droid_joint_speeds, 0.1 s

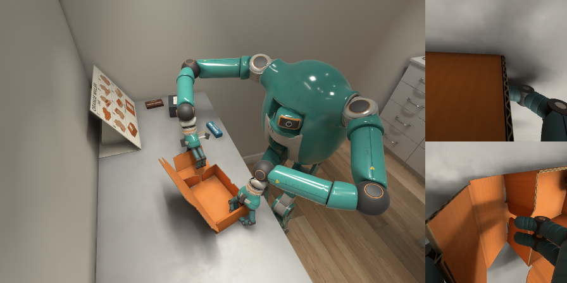R joints 79 67 -67 105 95 -57 -29, 503 -137 51, 14 45 -88, 14 87 47, 47, tips 0 -34 130, 12 30 130, -12 30 131. L joints 81 55 -72 109 58 -75 -21, 518 132 3, 36 -4 -93, 12 99 0, 5, tips 0 13 127, 12 -9 126, -12 -8 128. Torso joints 454. Base. Camera 906 429 831, -48 -56 -68, -77 64 2

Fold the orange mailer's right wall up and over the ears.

[0.56, -0.35, -0.03, 0.04, -0.11, -0.59, 0.60, 0.65, 0.000, 0.000, 0.000, 0.000, 0.000, 0.000, 0.000, 0.000, 0.000, 0.00, 0.00, 0.00, 0.00, 0.00, 0.00, 0.00, 1.00, 0.000, 0.000, 0.000, 0.000, 0.000, 0.000, 0.000, 0.000, 0.000, 0.000, 0.000, 0.000, 0.00]
